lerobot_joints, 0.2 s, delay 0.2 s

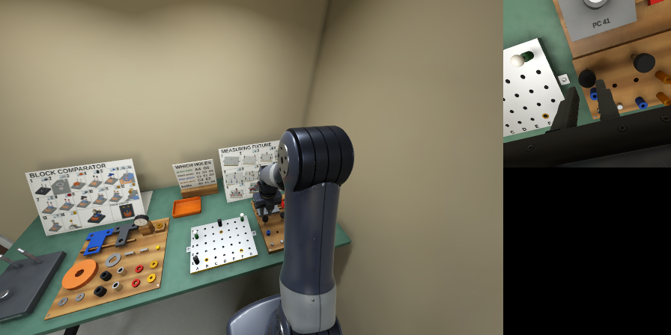R joints 7 30 100 0 50 -7, 454 -47 92, 0 0 -100, 0 -100 0, 26. Torso joints 545. Base. Camera 25 131 706, 76 -20 -61, -25 -97 0
{"j1.pos": 7.0, "j2.pos": 30.0, "j3.pos": 99.7, "j4.pos": 0.3, "j5.pos": 50.1, "j6.pos": -7.4, "grip.pos": 23, "t1.pos": 544.7, "forward.pos": 0.0, "left.pos": 0.0, "turn_left.pos": 0.0}

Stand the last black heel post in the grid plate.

{"j1.pos": 21.4, "j2.pos": 29.7, "j3.pos": 100.0, "j4.pos": -0.1, "j5.pos": 50.1, "j6.pos": -21.5, "grip.pos": 23, "t1.pos": 544.7, "forward.pos": 0.1, "left.pos": 0.1, "turn_left.pos": 0.0}
